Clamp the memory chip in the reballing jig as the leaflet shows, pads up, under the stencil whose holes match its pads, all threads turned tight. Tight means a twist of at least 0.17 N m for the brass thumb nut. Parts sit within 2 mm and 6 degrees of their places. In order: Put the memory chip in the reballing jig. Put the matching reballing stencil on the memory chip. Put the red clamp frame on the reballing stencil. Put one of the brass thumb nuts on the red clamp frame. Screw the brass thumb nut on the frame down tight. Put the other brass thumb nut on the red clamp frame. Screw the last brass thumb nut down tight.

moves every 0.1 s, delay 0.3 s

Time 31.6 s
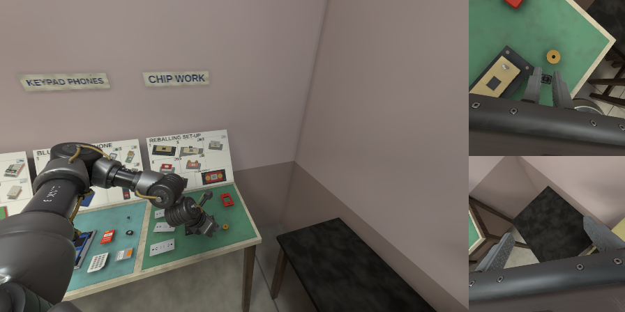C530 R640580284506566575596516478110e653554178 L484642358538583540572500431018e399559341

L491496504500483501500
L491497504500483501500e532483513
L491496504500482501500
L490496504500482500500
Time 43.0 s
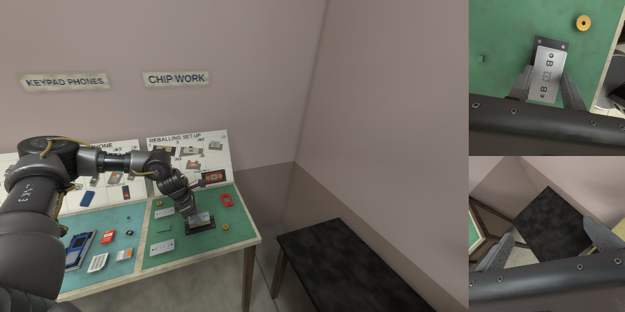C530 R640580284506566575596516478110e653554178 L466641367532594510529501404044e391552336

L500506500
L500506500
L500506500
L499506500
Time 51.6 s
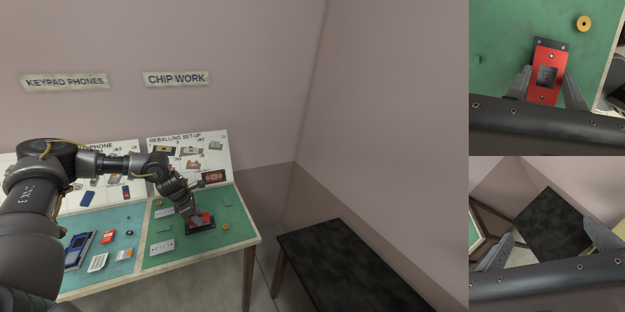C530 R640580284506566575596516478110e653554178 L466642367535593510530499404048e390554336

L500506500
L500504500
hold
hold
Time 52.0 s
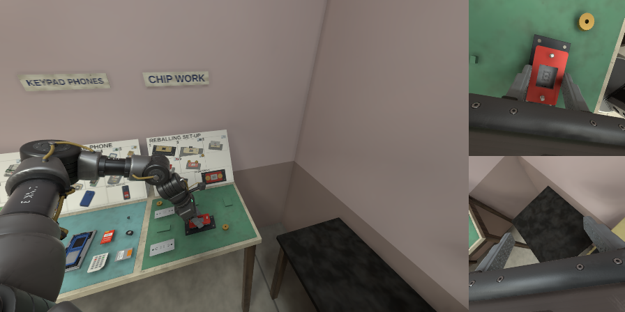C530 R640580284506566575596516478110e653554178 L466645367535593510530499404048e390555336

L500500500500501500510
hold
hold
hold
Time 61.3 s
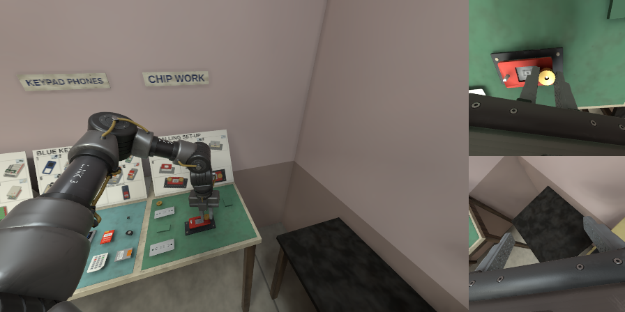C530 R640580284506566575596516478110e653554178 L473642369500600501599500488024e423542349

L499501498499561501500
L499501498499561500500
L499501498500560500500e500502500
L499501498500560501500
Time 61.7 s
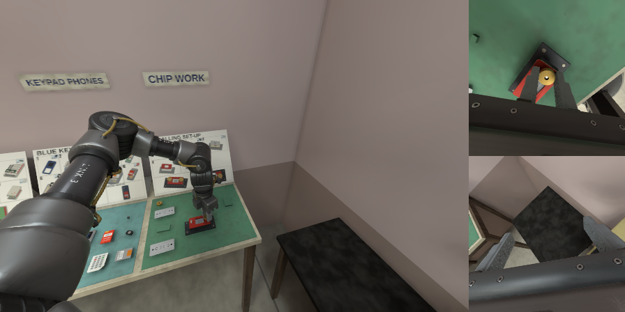C530 R640580284506566575596516478110e653554178 L473642369500600501558501419024e423543349

L499501498500560501500
L499501499499558501500
L499501499499548500500
L499501499500535500500
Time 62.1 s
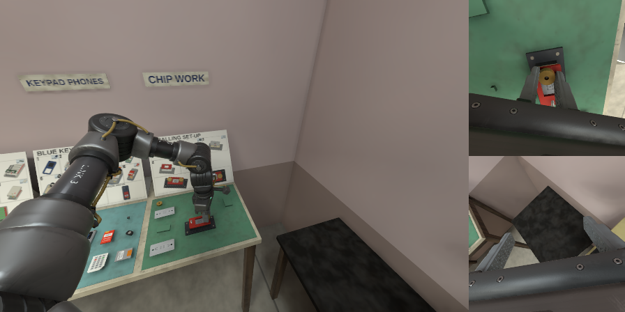C530 R640581284506566575596516478110e653554178 L473643369500600501479501402024e423543349

L499500499500519500500
hold
hold
hold
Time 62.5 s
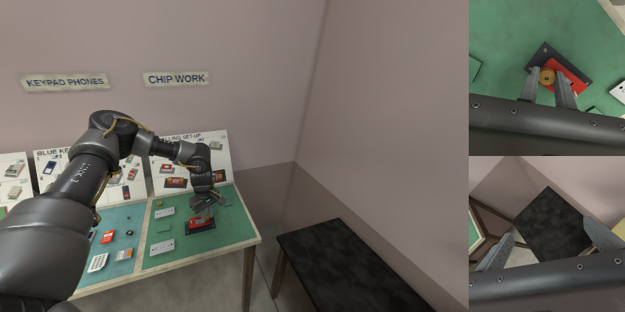C530 R640581284506566575596516478110e653554178 L473643369500600501423501436024e424541349

L499501499500490500510
L499501499500477500509
L499501499499461500500
L500500500500449500500
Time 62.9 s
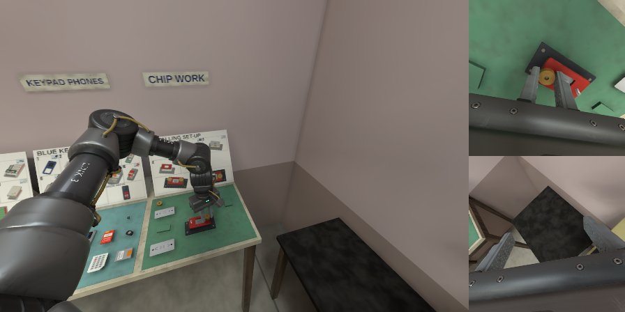C530 R640581284506566575596516478110e653554178 L473643369500600501419501441024e424541349

L500499500500442500500
L501500500500441500500e497505500
L500500500500440500500
L500500500500440500500
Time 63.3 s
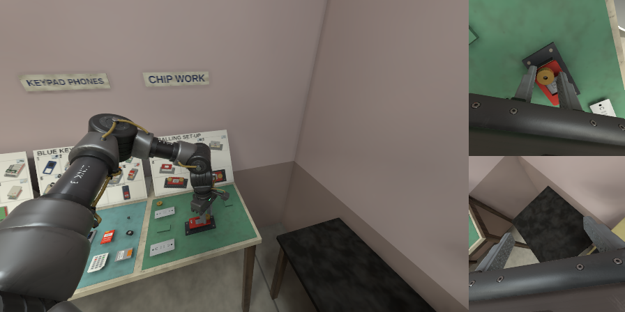C530 R640580284506566575596516478110e653554178 L473643368500600500464500407033e423543349

L500499500500440500500
L500500500500441500500
L500500500500441500500e497505500
L500500500500440500500
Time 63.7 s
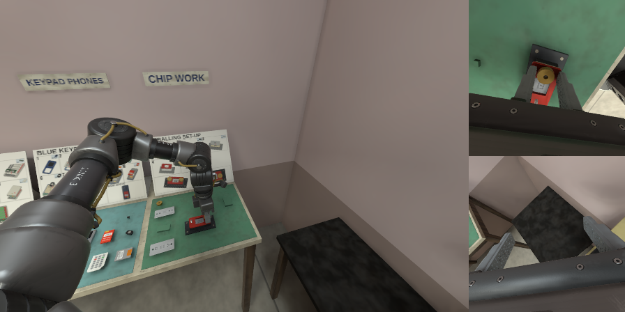C530 R640580284506566575596516478110e653554178 L473642368500600500535500406033e421546349

L500500500500440500500
L500500500500441500500e498501500
L499500500500440500500e500497500
L500499500500440500500
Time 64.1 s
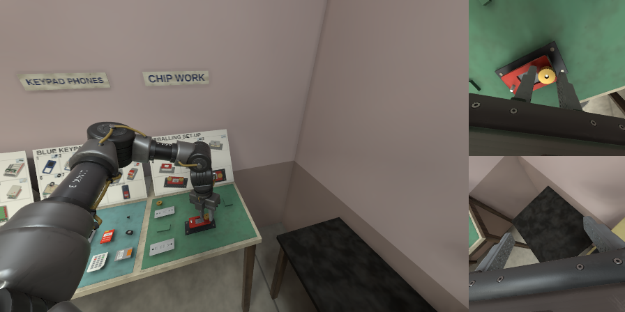C530 R640580284506566575596516478110e653554178 L473642368500600500596500471033e420548349

L500500500500440500500
L500501500500441500500e501499500
L500500500500440500500
L500500500500440500500e500499500
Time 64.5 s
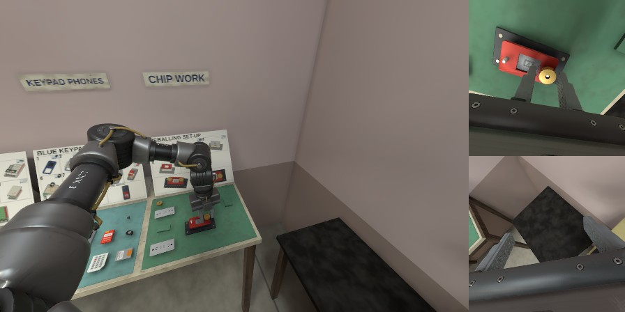C530 R640580284506566575596516478110e653554178 L473643368500600500586500551033e420550349

L500500499500440500500e500499500
L500500500500440500500e500495500
L500499500500440500500
L500500500500440500500e498502500
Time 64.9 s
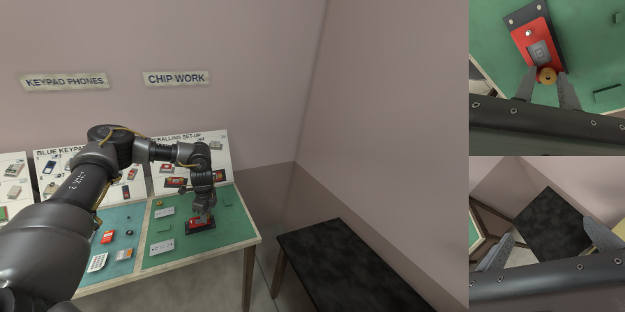C530 R640580284506566575596516478110e653554178 L473643368500600500522500598033e420550349

L500501500500441500500e499498500
L500500500500443500500
L500499500500452500500
L499500500500467500484
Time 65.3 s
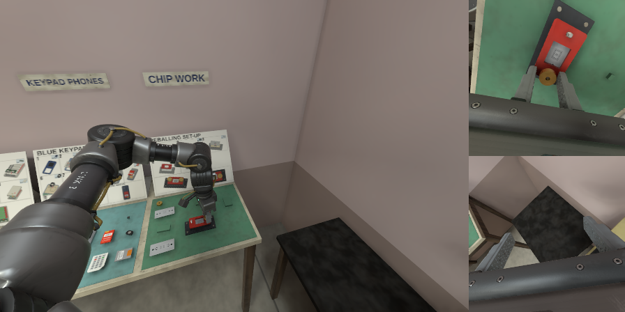C530 R640580284506566575596516478110e653554178 L473643368500600500444500583033e420550349

L500500500500492500500
L500500500500515500500e501495500
L500500500500538500500
L500500500500552500500
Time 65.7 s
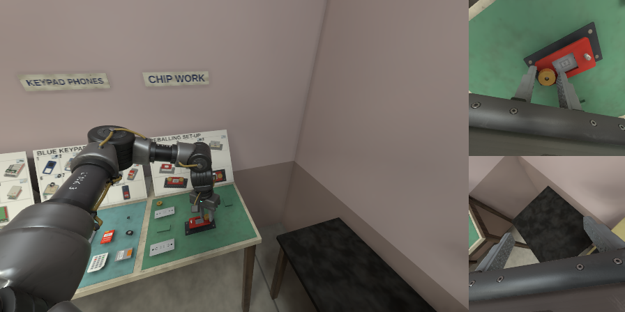C530 R640580284506566575596516478110e653554178 L473643368500600500408500538033e420551349

L501500500500560500500e503492500
L501500499500561500500
L501500499500561500504
L501500499500560500500e505492500
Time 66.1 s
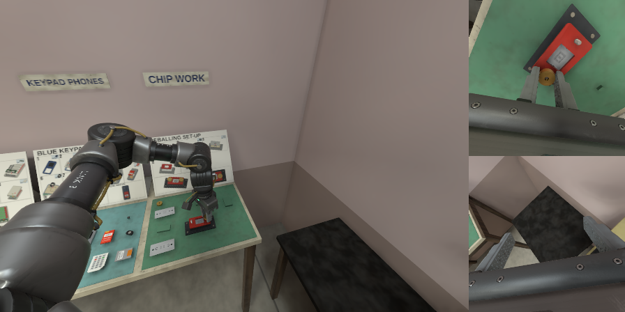C530 R640580284506566575596516478110e653554178 L472643369500600500440500580024e420549349

L501500499500561500500
L501500498500560500500
L501500498500560500500e504491499
L501500498500561500500e505496500
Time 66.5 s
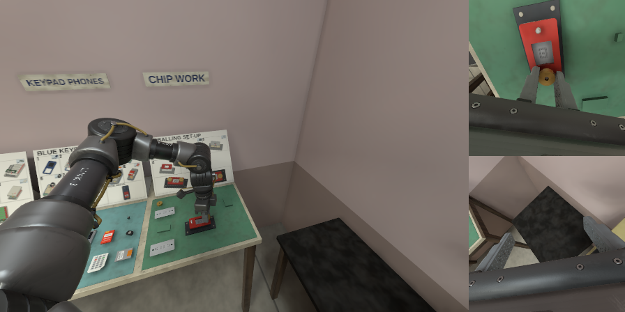C530 R640581284506566575596516478110e654554178 L473643369500600500520500598024e422546349

L501500497500561501500
L501500497500560501500
L501500497499560500500e499501500
L500500497499560500500
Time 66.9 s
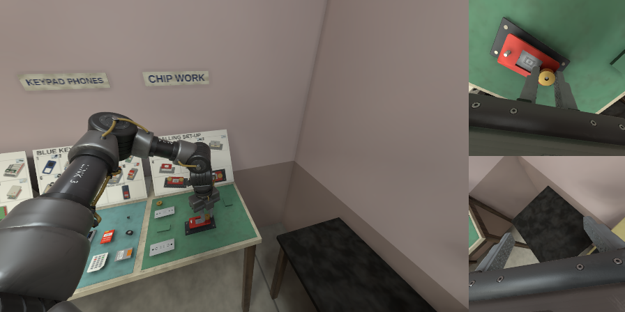C530 R640580284506566575596516478110e653554178 L473643369500600501586500552024e423543349

L500500497499561500500
L500500497499561501500e499501500
L500500497499561501500
L499500498499561500500
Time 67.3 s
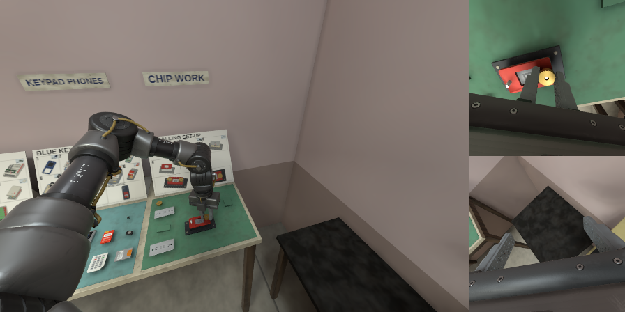C530 R640580284506566575596516478110e653554178 L473643369500600501598500482024e423542349

L500500498500561500500e497502500
L499500498500561500500
L499500498500560501500
L499500498500559501500e499502500
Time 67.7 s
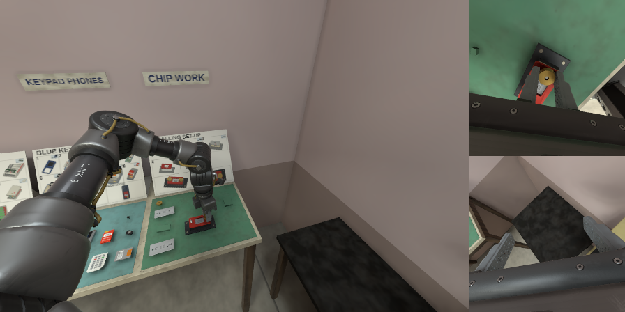C530 R640580284506566575596516478110e653554178 L473642369500600500543500410024e423542349

L499500498499560501500
L499500498499559501500
L499500499499549500500
L499500499500534500500
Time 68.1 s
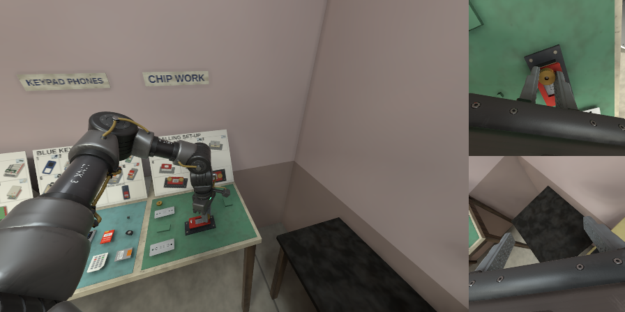C530 R640580284506566575596516478110e653554178 L473643369500600501473501404024e423542349

L500500499500518500500
hold
hold
hold
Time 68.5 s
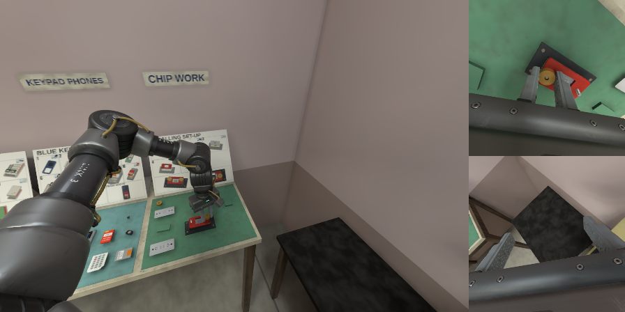C530 R640580284506566575596516478110e653554178 L473643369500600501417501444024e423541349

L499500499500490500510
L499500499500477500509
L499500499499460500500
L500499500500448500500
L500500500500441500500
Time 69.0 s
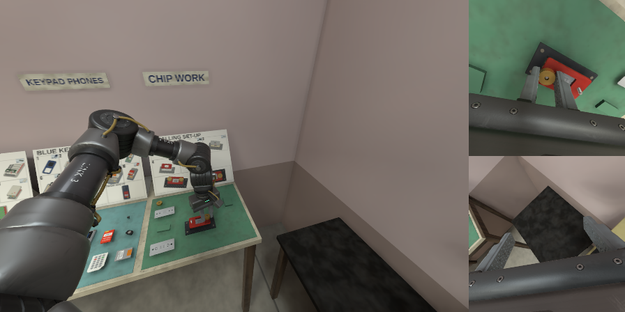C530 R640580284506566575596516478110e653554178 L473643369500600501418501443024e423541349

L500500500500440500500
L500500500500440500500e499507501
L500500500500439500500
L500500500500439500500
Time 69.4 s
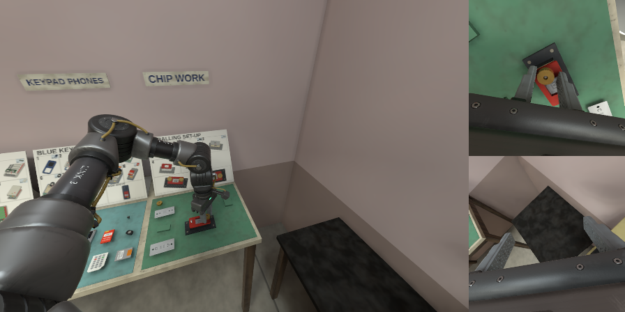C530 R640580284506566575596516478110e653554178 L473642368500600500469500405033e422545349

L499501500500440500500
L500500500500440500500e499507500
L500500500500440500500
L500499500500439500500e501501500
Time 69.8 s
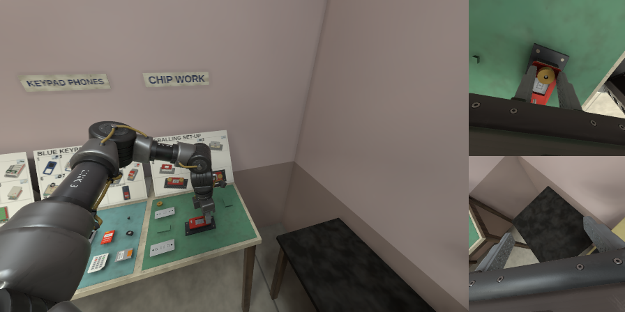C530 R640581284506566575596516478110e653554178 L473643368500600500550500413033e421549349

L500499500500439500500e501498500
L500500500501439500500
L500500499500440500500e500501500
L500500500500440500500e501496500
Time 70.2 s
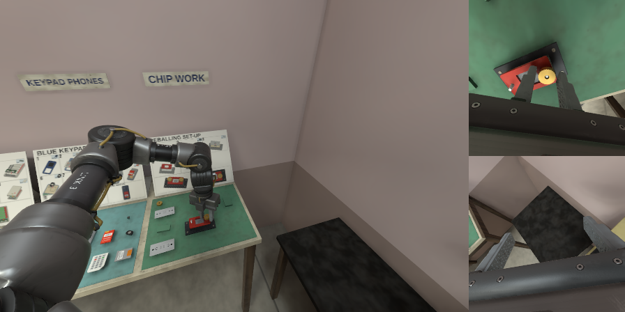C530 R640580284506566575596516478110e653554178 L473643368500600500597500477033e420551349

L500500500500440500500
L500500500500440500500
L500500500500439500500e499500500
L500500500500440500500e501495500
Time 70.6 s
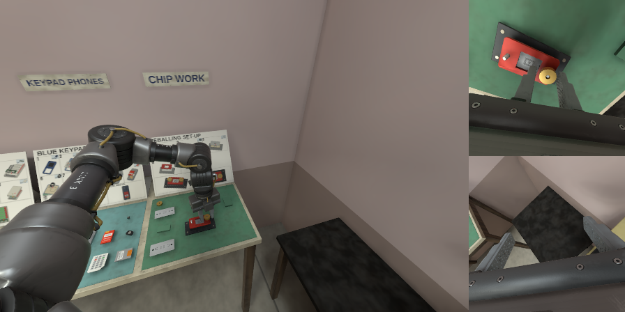C530 R640581284506566575596516478110e653554178 L473643368500600500582500557033e420550349

L500500500500439500500
L500500499500439500500e499502500
L499500500500439500500e501498500
L500500500500440500500
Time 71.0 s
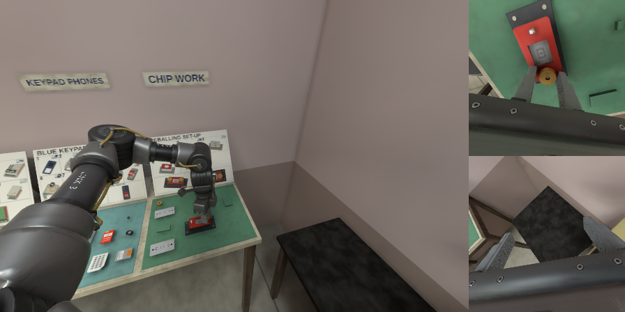C530 R640580284506566575596516478110e654554178 L473643368500600500513500599033e421550349

L500500500500442500500e498501500
L500500500500453500500
L500500500500467500484
L500500500500491500500
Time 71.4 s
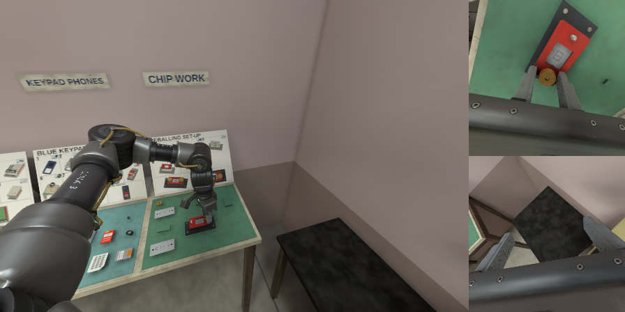C530 R640580284506566575596516478110e653554178 L473643368500600500443500582033e420550349

L499500500500515500500
L499500500500538500500
L500500500500552500500e502493500
L501500499500559500500
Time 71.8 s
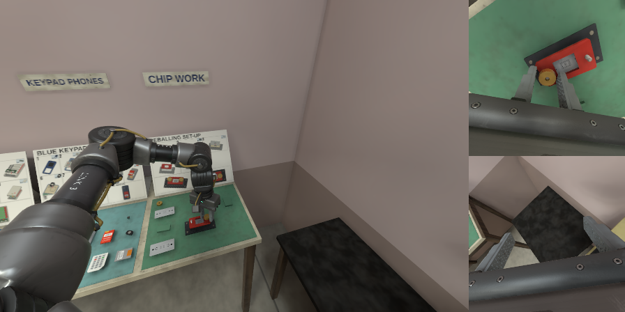C530 R640580284506566575596516478110e653554178 L473643368500600500408500539032e420551349

L501500499500560500500
L501500499500561500504e504492500
L501500499500560500500
L501500499500560500500
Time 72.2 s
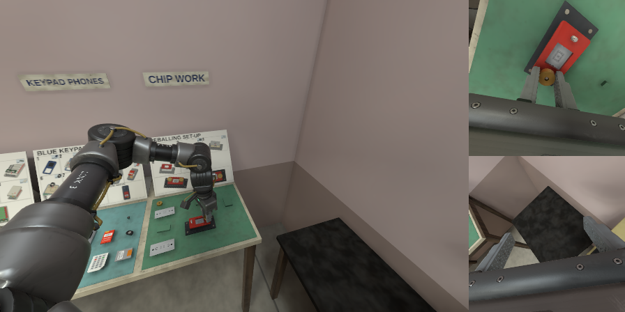C530 R640580284506566575596516478110e653554178 L472643369500600500440500580024e421549349

L501500498500561500500e505492500
L501500498500561500500
L501500498500561500500
L501500498500560500500
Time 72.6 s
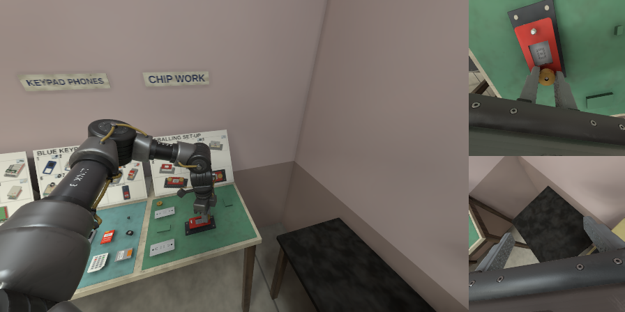C530 R640580284506566575596516478110e653554178 L472643369500600500528500596024e421547349

L500500498500561500500e502499500
L500500498500561501500
L500500498500560501500e501500500
L500500498499560501500
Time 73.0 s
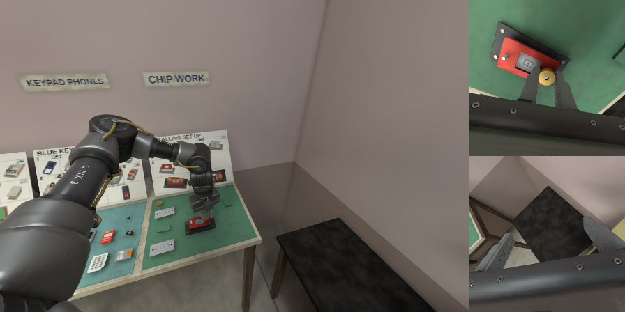C530 R640581284506566575596516478110e653554178 L473643369500600501590500543024e423544349

L500500498499560501500
L500500498499561500500e499501500
L500500498500561500500
L500500498500560500500
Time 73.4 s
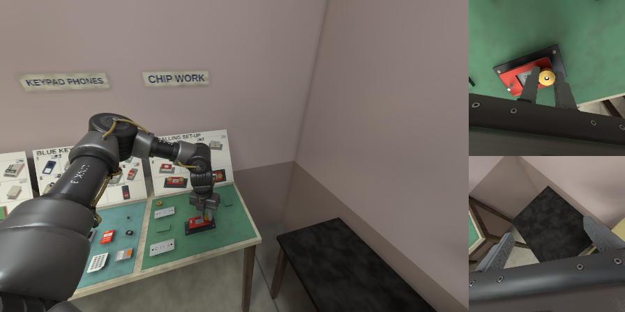C530 R640580284506566575596516478110e653554178 L473643369500600501596500472024e423543349

L499500498500561501500e498501500
L499500498500560501500
L499500498500560501500
L499500498500561501500e499500500
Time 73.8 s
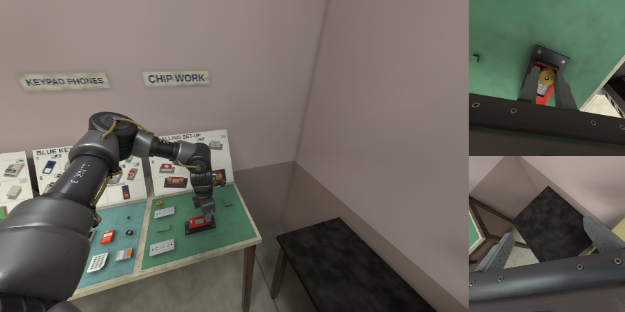C530 R640580284506566575596516478110e653554178 L473643369500600501534500406024e423542349

L499500498500559501500e498503500
L499500499499548500500
L500500499499534500500
L500500499500518501500
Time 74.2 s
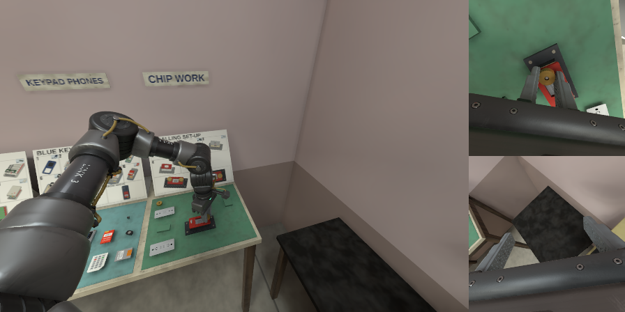C530 R640580284506566575596516478110e653554178 L473643369500600501453501411024e423542349

L500500499500507501500
hold
hold
L499500499499489500510
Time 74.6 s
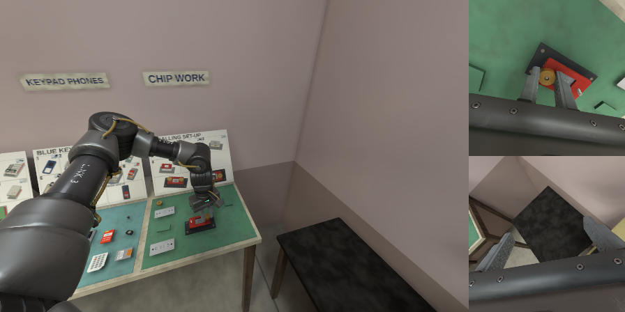C530 R640580284506566575596516478110e654554178 L473643369500600500416501446024e423542349

L499500499499477500500
L499500499500460500500
L500499500500447500500
L500500500500441500500
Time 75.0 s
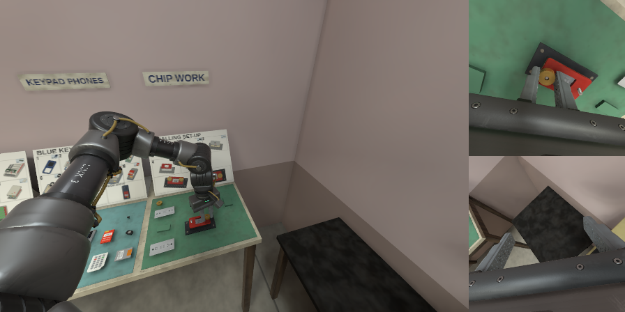C530 R640580284506566575596516478110e653554178 L473643369500600501416500446024e423542349

L500500500500440500500
L500500500500440500500e496506500
L500499500500439500500
L500500500500440500500
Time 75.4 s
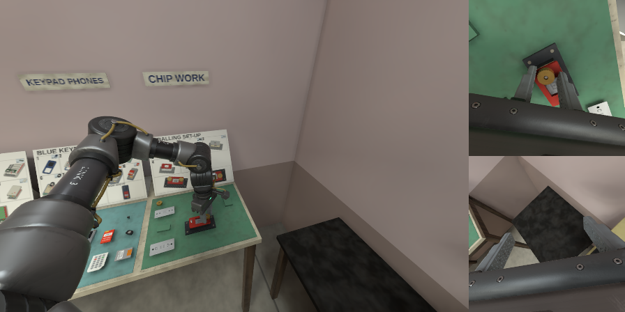C530 R640580284506566575596516478110e653554178 L473643368500600500460500409034e422546349

L500500500500440500500
L500500500501440500500
L500500499500439500500e499499500
L500500500500439500500e500494500
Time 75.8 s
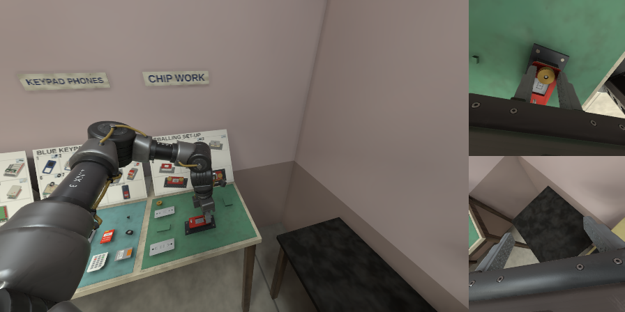C530 R640580284506566575596516478110e653554178 L473642368500600500550500413034e421549349

L500500500500440500500
L500500500500440500500e498502500
L500500500500439500500e499497500
L500500500500439500500
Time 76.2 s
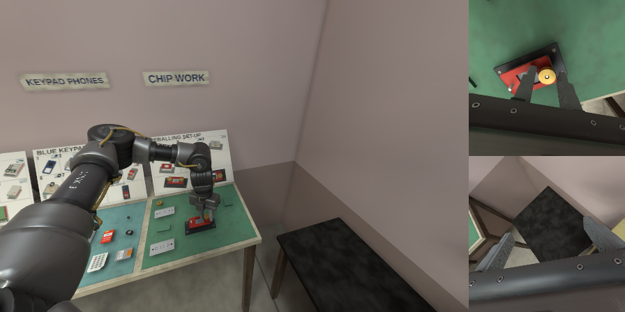C530 R640580284506566575596516478110e654554178 L473643368500600500598500479034e420550349

L500500499500440500500
L500500500500439500500e500499500
L500500500500439500500
L500500500500440500500e501498500
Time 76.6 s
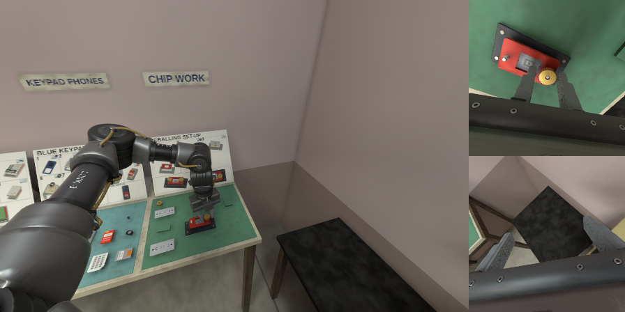C530 R640580284506566575596516478110e653554178 L473643368500600500582500557034e420550349

L500500500500439500500e499498500
L500500500500440500500e500496500
L500499500500439500500
L500500500500439500500e498502500
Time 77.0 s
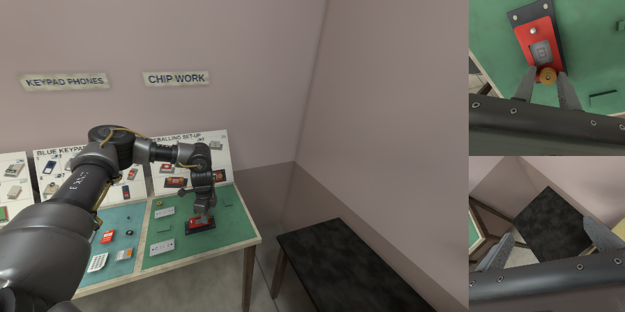C530 R640580284506566575596516478110e653554178 L473643368500600500512500599034e420551349

L500500500500442500500e500498500
L500500500500453500500
L500499500500468500483
L500500500500491500500
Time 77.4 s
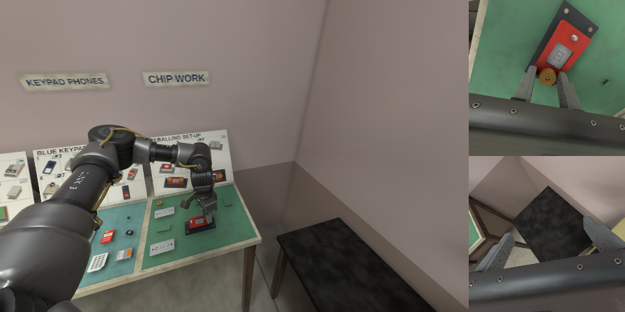C530 R640580284506566575596516478110e653554178 L473643368500600500434500575034e420550349

L500500500500515500500e500496500
L500500500500538500500
L500500499500552500500
L500500499500560500500e503492500
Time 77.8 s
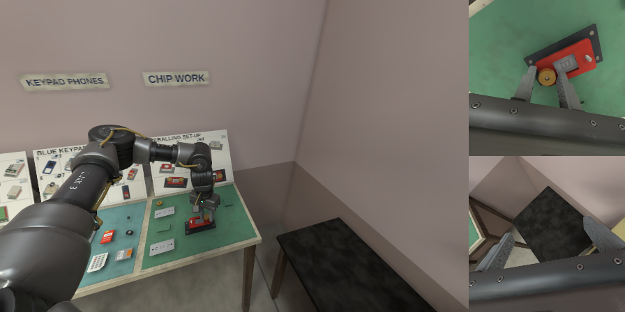C530 R640580284506566575596516478110e653554178 L473643368500600500408500539029e420550349

L501500499500561500500
L501500499500561500504e506491500
L501500499500560500500
L501500499500561500500
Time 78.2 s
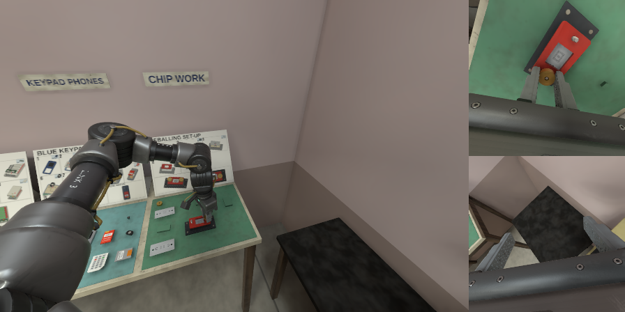C530 R640581284506566575596516478110e653554178 L472643368500600500448500585024e421548349

L501500498500561501500e506490500
L501500498500561501500e504494500
L501500498500561500500
L501500498499561500500
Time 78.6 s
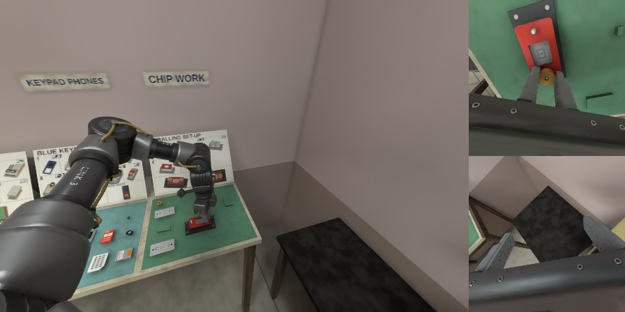C530 R640580284506566575596516478110e653554178 L472643369500600500528500596024e422545349

L501500497499561500500e499500500
L500500497499561500500
L500500497500560500500
L500500497500560501500e499501500
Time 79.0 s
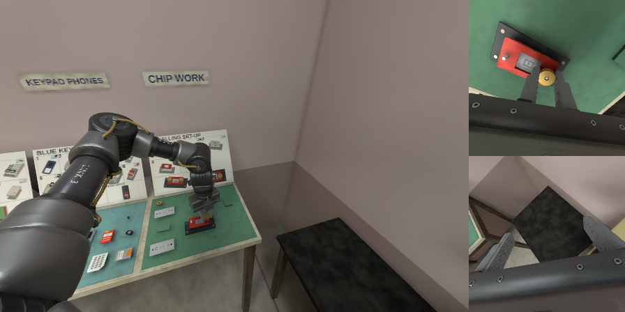C530 R640580284506566575596516478110e653554178 L473643369500600501590500544024e423543349

L500500497500561501500
L500500497499560501500
L499500497499561501500e499501500
L499500498499560501500
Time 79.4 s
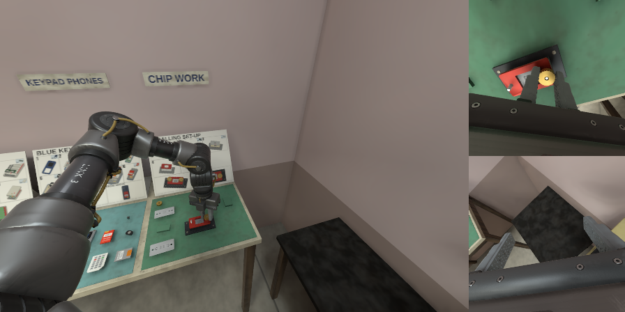C530 R640580284506566575596516478110e653554178 L473643369500600501596500473024e423543349

L499500498499560501500
L499500498500561501500e500504501
L499500498500561501500
L499500498500560500500
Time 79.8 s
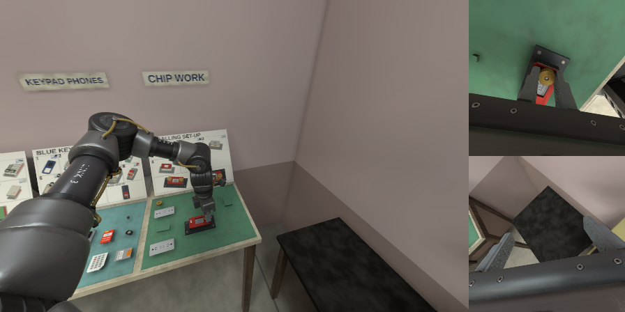C530 R640580284506566575596516478110e653554178 L473643369500600501535500406024e423542349

L499500499500558500500
L499500499500548501500
L499500499500535501500
L499500499500519501500
